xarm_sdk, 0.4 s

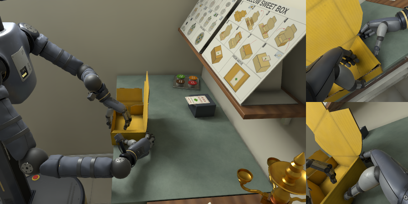R 584 -182 44, -16 93 -34, 97 21 11, 96, tips 15 -12 123, 21 97 126, 4 106 125, -13 107 121, -28 104 102. L 503 -119 59, -1 -19 -98, -99 15 -1, 51, tips 15 -14 124, 21 -80 125, 5 -79 125, -12 -81 122, -28 -83 110. Base. Camera 534 -965 717, 12 84 -53, 99 -12 4
right.set_servo_cartesian([584.0, -182.2, 44.3, 161.3, -69.1, 119.6])
right.set_gripper_position(850)
right.move_thumb(14.9, -12.5, 122.9)
right.move_index(20.6, 97.3, 126.2)
right.move_middle(4.0, 106.1, 125.3)
right.move_ring(-12.6, 107.2, 121.2)
right.move_little(-27.8, 104.3, 102.3)
left.set_servo_cartesian([503.1, -119.3, 58.6, -179.1, -11.1, -98.9])
left.set_gripper_position(452)
left.move_thumb(15.1, -13.7, 124.3)
left.move_index(21.1, -80.2, 125.3)
left.move_middle(4.6, -79.3, 124.5)
left.move_ring(-12.5, -80.7, 121.9)
left.move_little(-28.0, -82.5, 109.6)
base.move(0.0, 0.0, 0.0)

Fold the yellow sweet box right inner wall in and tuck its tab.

right.set_servo_cartesian([584.2, -181.3, 40.6, 157.0, -68.1, 123.6])
right.move_thumb(14.4, -11.6, 122.9)
right.move_index(21.2, 94.7, 126.4)
right.move_middle(3.9, 105.9, 125.4)
right.move_little(-27.8, 104.5, 102.3)
left.set_servo_cartesian([502.4, -130.8, 45.4, -197.3, -14.1, -106.4])
left.set_gripper_position(327)
left.move_thumb(15.6, -18.9, 124.1)
left.move_index(21.0, -80.4, 125.3)
left.move_middle(4.4, -80.3, 125.6)
left.move_ring(-12.5, -80.9, 121.9)
left.move_little(-28.0, -82.7, 109.5)
